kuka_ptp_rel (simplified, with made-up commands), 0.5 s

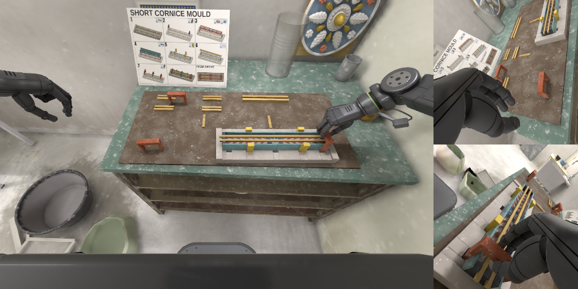R joints 100 68 -120 83 138 -66 -95, 473 -353 831, 2 2 -100, -3 100 2, 12, tips 12 26 104, 20 52 105, 5 51 105, -9 36 47, -18 35 43. L joints 127 94 -111 116 109 -71 -23, 410 359 991, 0 0 -100, -70 71 0, 15, tips 12 -25 105, 20 -53 106, 5 -53 105, -9 -34 55, -18 -33 50. Torso joints 635. Base. Head 0 56. Camera 124 0 1293, 56 0 -83, 0 -100 0

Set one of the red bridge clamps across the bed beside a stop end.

R: PTP_REL {A1 -1.22, A2 -0.46, A3 0.18, A4 -0.67, A5 0.30, A6 0.57, A7 -0.78}
R: GRIP(0.0)
R: SET_thumb({thumb_x -0.9, thumb_y -4.3, thumb_z 2.0})
R: SET_index({index_x 0.9, index_y 2.2, index_z 0.9})
R: SET_middle({middle_x 0.2, middle_y 2.3, middle_z 1.2})
L: PTP_REL {A1 -0.06, A2 -0.24, A3 -0.07, A4 -0.17, A5 0.03, A6 0.10, A7 0.02}
